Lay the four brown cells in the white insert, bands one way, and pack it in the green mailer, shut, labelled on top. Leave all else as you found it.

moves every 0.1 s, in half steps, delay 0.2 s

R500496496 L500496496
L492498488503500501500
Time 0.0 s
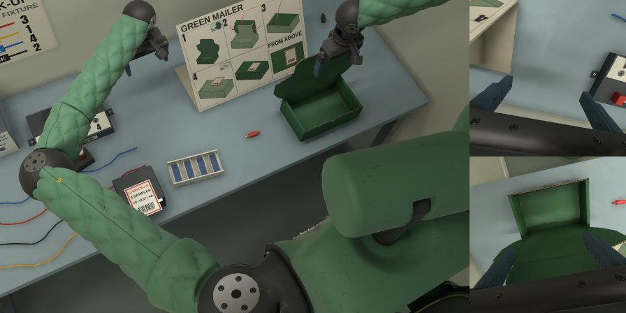C563 R590809483500600500413500451110e685672457 L452825490500600500413500451110e413762369

L481502474504502502460
L466506451507502503460
L453508430511504502460
L438510414514506503500
L429510401517506504460e442502395
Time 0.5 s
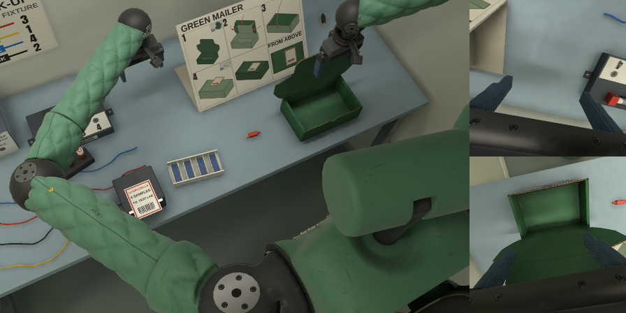C563 R590809483500600499413500451110e685672457 L448826483498600503412500452099e409763362

L430508398518506505460
L427510395519508507460
L432508398522508508480
L430508398522508508500e461492368
L430506398522508508500e468484369
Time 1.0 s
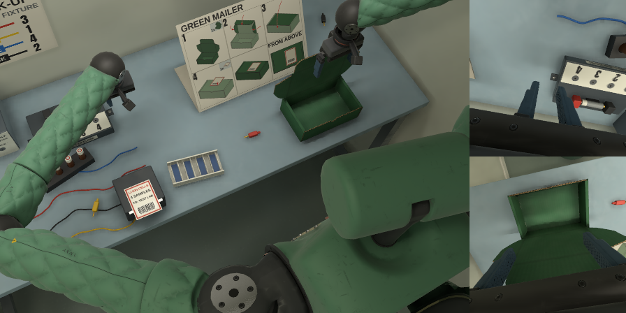C563 R590809483500600500413500451110e685672457 L430829458494598520409503458026e393763331

L427506395523508506500e474482364
L430506398524510508500e483480366
L428508396524510508500e490476366
L431506400524510508500e497470369
L428508399527510509500e505468371
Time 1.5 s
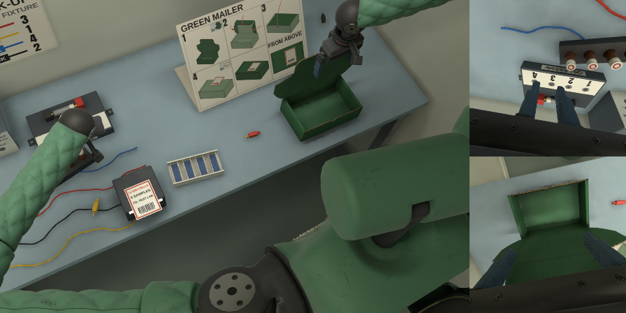C563 R590809483500600500413500451110e685672457 L411831431489591541406503466026e385758292

L428512403527510509500e509462378
L428514403528510510500
L431522416531510511500
L438530433531512511500
L453532461524510508500
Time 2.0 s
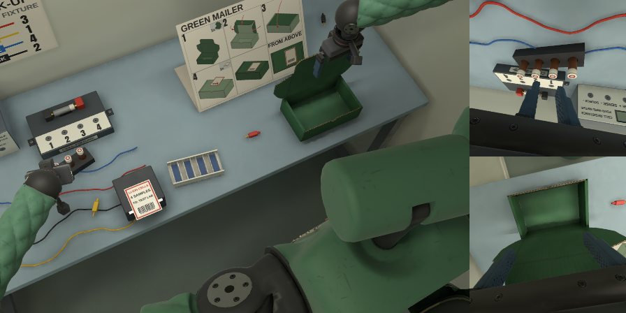C563 R590809483500600500413500451110e685672457 L392834405486577562403502476026e387747256

L472532487518508505500
L491522504511504502500
hold
hold
hold
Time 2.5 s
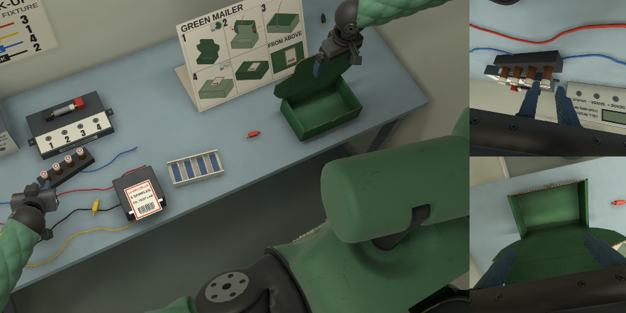C563 R590809483500600500413500451110e684672457 L383842399487565575402501483026e390746246

hold
hold
hold
L504496500
hold
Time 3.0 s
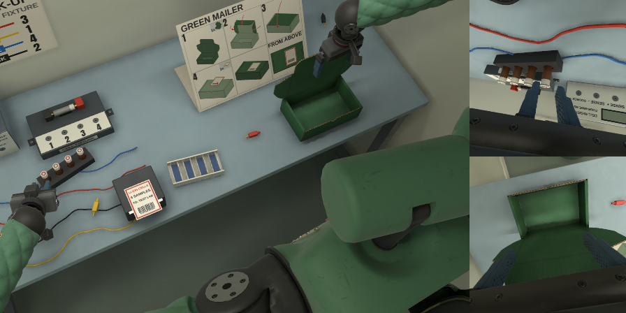C563 R590809483500600500413500451110e684672457 L384842399487565575402501482026e390746246

L504494500501500502500
hold
L503496498
L502500499
L503512508
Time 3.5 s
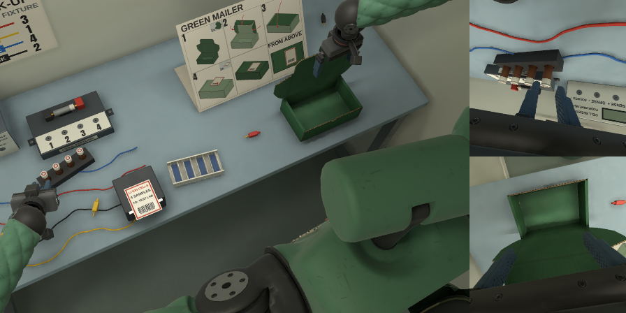C563 R590809483500600500413500451110e684672457 L384842399487564576402500483026e390746246

L502526518
L503534527
L500536529
L500528526
L499520520
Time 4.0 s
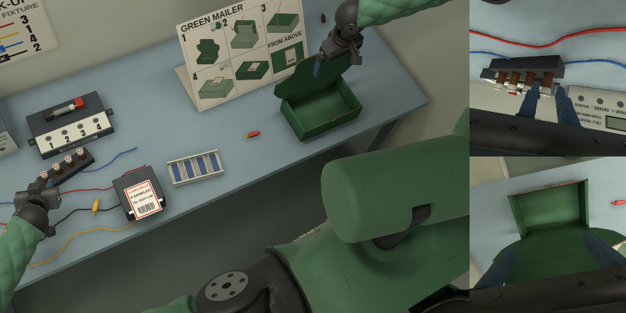C563 R590809483500600500413500451110e684672457 L383848403487564576402500483026e389751250

L501508513
L500502504498498501494
L503496501
L504492500500500500500
L502492499500500500494
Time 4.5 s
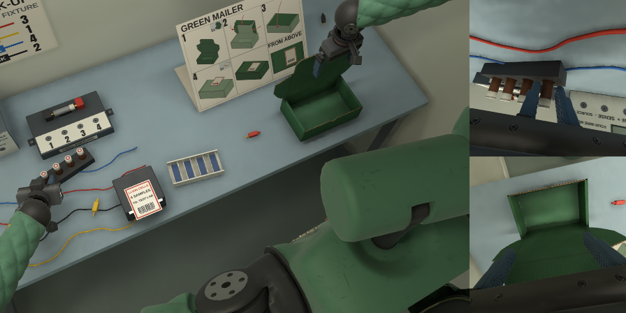C563 R590809483500600500413500451110e684672457 L383852408486565575402500482020e389756255

L502496499
L502498499500500500494
hold
L503496498501500502494
hold
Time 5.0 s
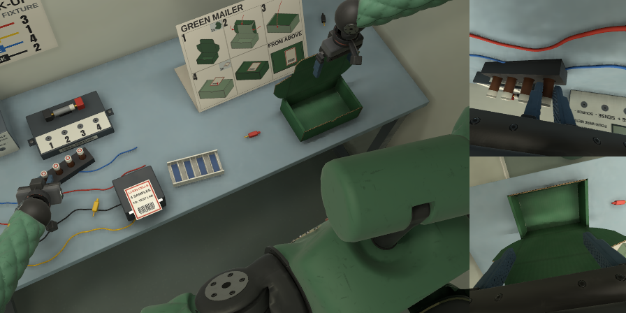C563 R590809483500600500413500451110e684672457 L383852408486565575402500482017e389756255

L503496498500500500500
hold
hold
hold
hold
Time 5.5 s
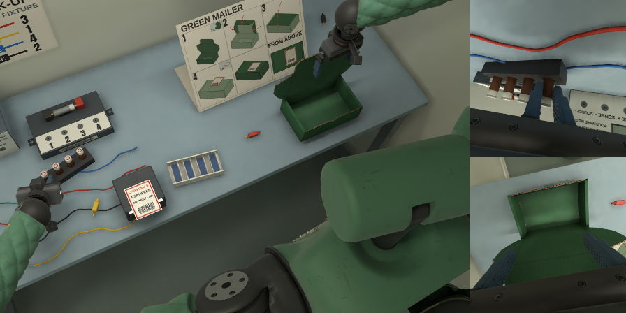C563 R590809483500600500413500451110e684672457 L383852408486565575402500482017e389756255

L502478499
L504458500
L509440496494500499500e490462506
L523434492486498497500
L553434487472498494500
L589440479460496490500
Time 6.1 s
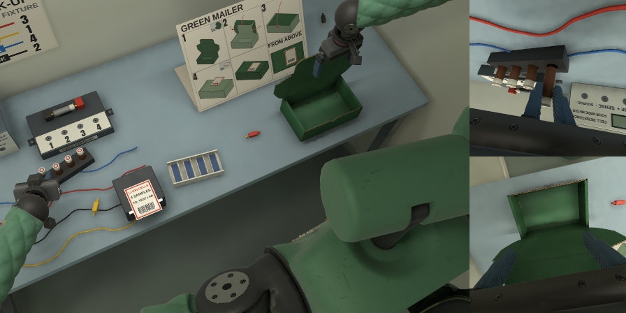C563 R590809483500600500413500451110e684672457 L383843407486566573402500482017e388751253

L615450479455496489500
L627462483455498489500
L632474491455498489500
L631480497455496489500e487530601
L634484504456496490500e488532622
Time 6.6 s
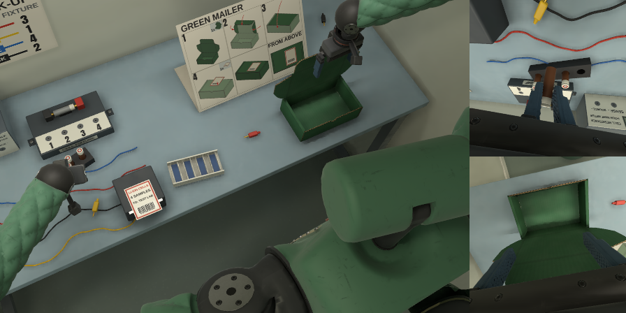C563 R590809483500600500413500451110e684672457 L408831403491588546402502478017e386745258

L632488510456496490500
L631494515456496490500
L633500522455496489500
L629508527456496488500e523546666
L623516533457496489500e533544666
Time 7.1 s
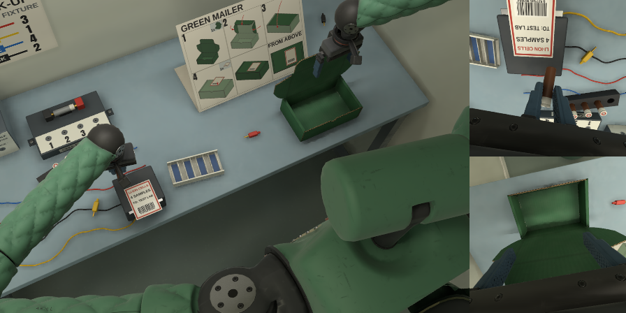C563 R590809483500600500413500451110e684672457 L442829405499600508403501474017e384753286

L615534538456496490500
R501498497 L606550539457496489500
L579564530463496491500
L552570519471498492500
L526560507482498495500
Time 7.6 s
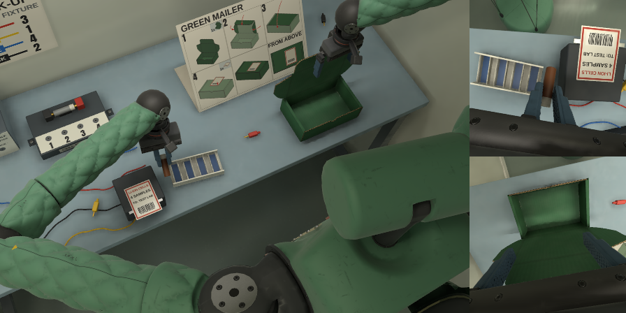C563 R590809483500600499413500451110e684672457 L471837415510595470405500470017e393766326

L511542502491498497500
L503520498
hold
L499498498
hold
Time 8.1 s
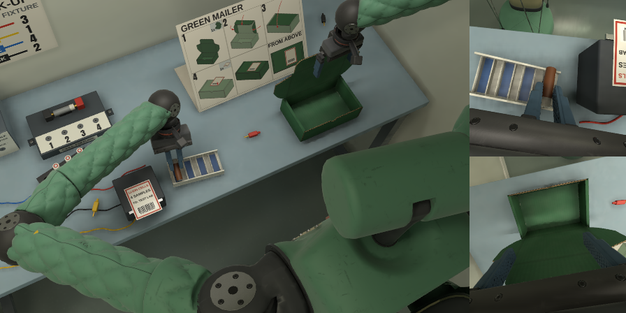C563 R590809483500600500413500451110e684672457 L477850417513590458405500469017e400775337

hold
hold
L497498495
hold
L497498495
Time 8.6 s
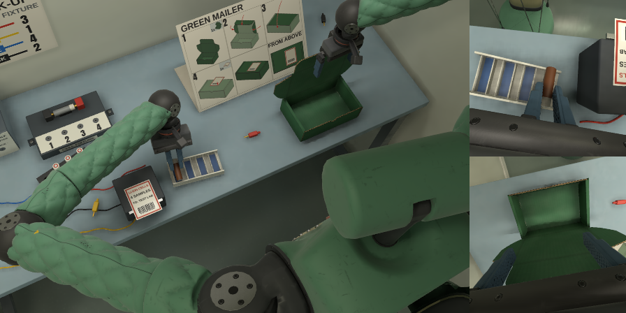C563 R590809483500600499413500451110e685672457 L477850418513590458405500469017e400775337

hold
hold
hold
L498500501500502500500e505498516
L499504506e507500519
L499510506e510506515
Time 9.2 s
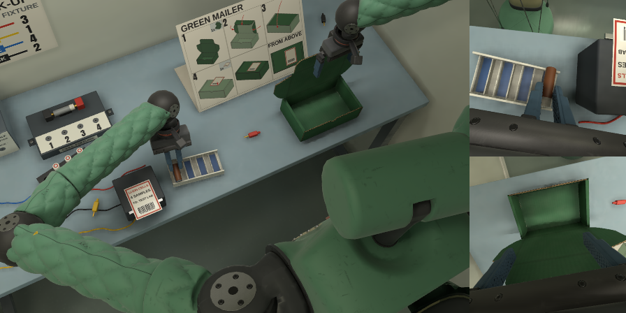C563 R590809483500600499413500451110e684672457 L476850417513590458405500469017e400775337

L498514501e510510512
L498512497499500498500
L501508494496500498500
L501508494488500496500
L501510497482500495500
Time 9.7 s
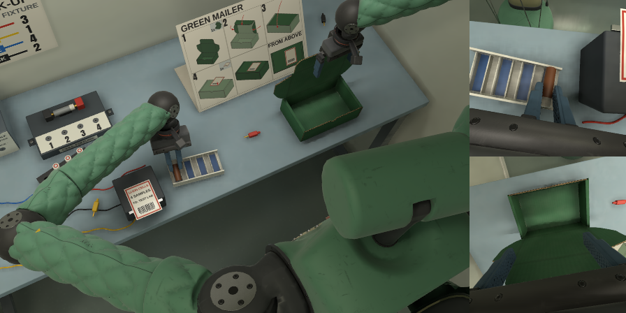C563 R590809483500600499413500451110e684672457 L476853418514589457405500470017e401776338

L501510497478500492500
L501508497478500492510
L499504498486500497509
L499502498
L498500497500500500500
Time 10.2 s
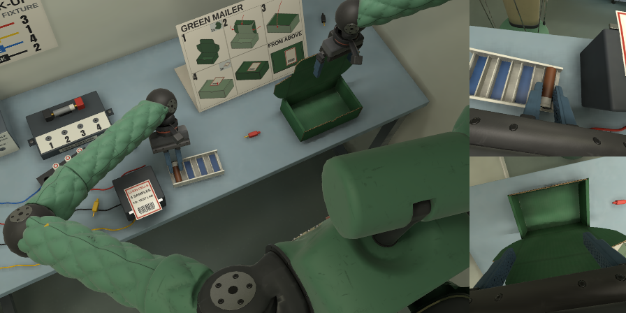C563 R590809483500600499413500451110e684672457 L476856418518580443405500470027e404779342

hold
hold
hold
hold
hold
L496478500503500501500
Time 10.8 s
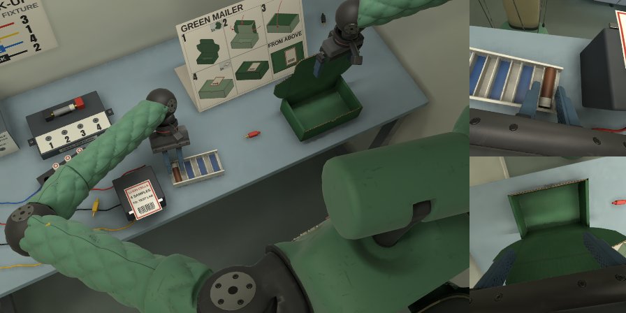C563 R590809483500600500413500451110e684672457 L476856418518580443405500470026e405780343

L489458505511500502500
L461444520525502505500
L430442535540504510500e464448471
L398446544548504512500e457444452
L379458542553504511500e457454433
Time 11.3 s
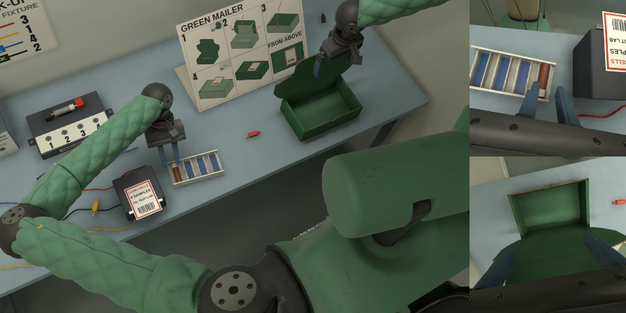C563 R590809483500600499413500451110e684672457 L471848422515587453404501471026e402776341

L366468529555504512500e455462408
L364472514556504514500e458466394
L363476498556504514500e463468379
L366480479556504514500e469472363
L372486461558504513500e477474346
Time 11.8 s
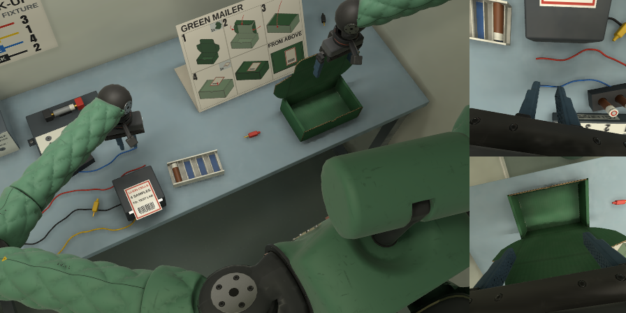C563 R590809483500600499413500451110e685672457 L438839430503600498403502475026e390762318

L375490447558504513500e486474338
L386494433556504514500e497472340
L392498424556502514500e507468348
L409508425555502512500
L427516435551504512500
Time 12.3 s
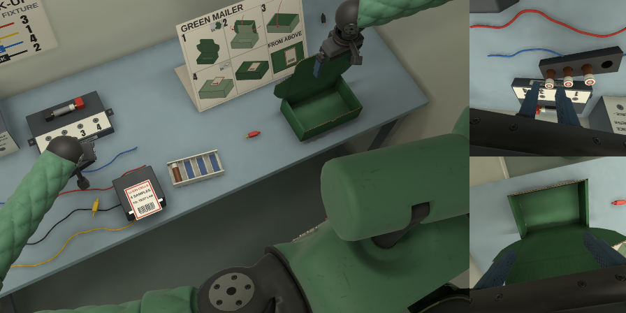C563 R590809483500600500413500451110e685672457 L406836417492588546402502480026e384754277

L451526458541504509500
L476526485529502505500
L492518498516502502500
hold
L503498498501500502500
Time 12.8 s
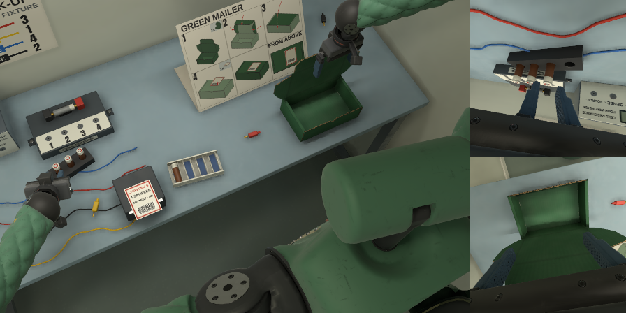C563 R590809483500600500413500451110e684672457 L392841407487565575402501483026e388750252

L505496497
hold
hold
hold
L503498501
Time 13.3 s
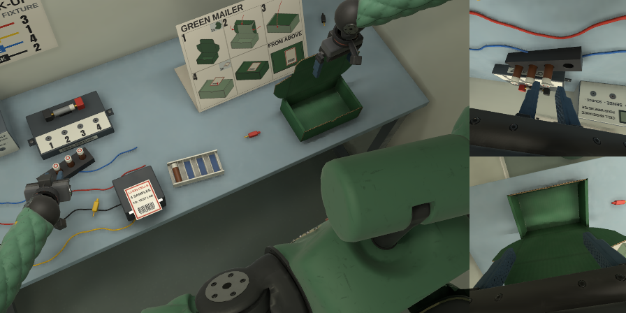C563 R590809483500600500413500451110e684672457 L391842406487564575401500483026e389751251

L506498501
hold
L504496500
hold
hold
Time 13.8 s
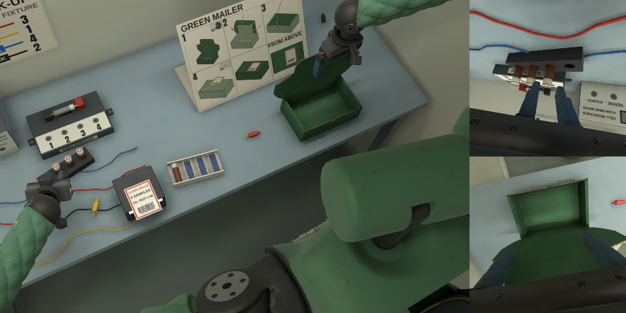C563 R590809483500600500413500451110e684672457 L392842407487564575401500483026e389751252

L502512506
L500528514500498500500
L501538523
L498538527
L499530524
L499518520
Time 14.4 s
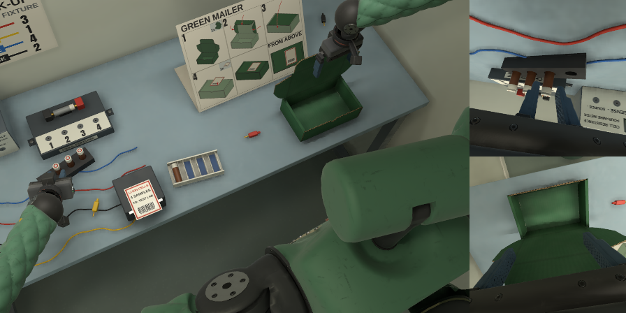C563 R590809483500600500413500451110e684672457 L391848411487564575402500482026e389755255

L500508512
L502502506501500502494
L502494499
L502492499
L502492499500500500494
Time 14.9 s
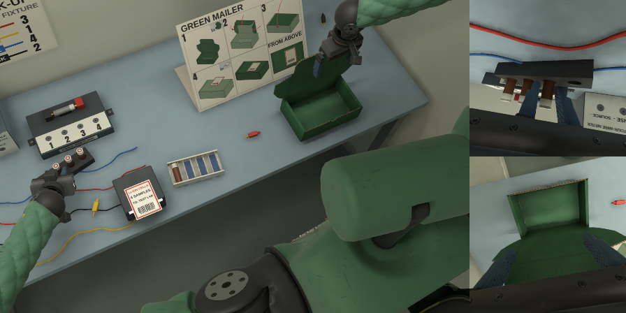C563 R590809483500600500413500451110e684672457 L390852415486564575402500482024e389760260

hold
L502496499500500500494
hold
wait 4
L502496496
hold
